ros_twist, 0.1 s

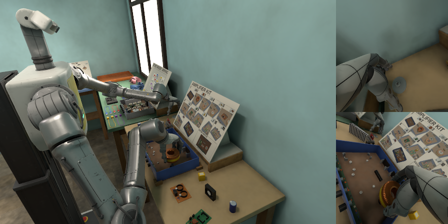R 463 -147 88, 0 0 -100, 87 50 0, 70, tips 11 7 134, 25 91 135, 6 95 135, -12 91 131. L 708 344 41, 0 0 -100, -97 -26 0, 104, tips 9 10 133, 25 -112 135, 6 -113 135, -11 -113 131. Base. Camera 214 -849 684, 31 84 -44, 92 -38 -8

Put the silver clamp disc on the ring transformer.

right_twist: {linear: {x: 0.000, y: 0.000, z: 0.005}, angular: {x: 0.00, y: 0.00, z: 0.00}}
right_gripper: {position: 0.055}
right_thumb: {thumb_x: 0.000, thumb_y: 0.001, thumb_z: 0.009}
right_index: {index_x: 0.000, index_y: 0.000, index_z: 0.000}
right_middle: {middle_x: 0.000, middle_y: 0.000, middle_z: 0.000}
right_ring: {ring_x: 0.000, ring_y: 0.000, ring_z: 0.000}
left_twist: {linear: {x: 0.000, y: 0.000, z: 0.000}, angular: {x: 0.00, y: 0.00, z: 0.00}}
left_gripper: {position: 0.104}
left_thumb: {thumb_x: 0.000, thumb_y: 0.000, thumb_z: 0.000}
left_index: {index_x: 0.000, index_y: 0.000, index_z: 0.000}
left_middle: {middle_x: 0.000, middle_y: 0.000, middle_z: 0.000}
left_ring: {ring_x: 0.000, ring_y: 0.000, ring_z: 0.000}
cmd_vel: {linear: {x: 0.000, y: 0.000}, angular: {z: 0.00}}
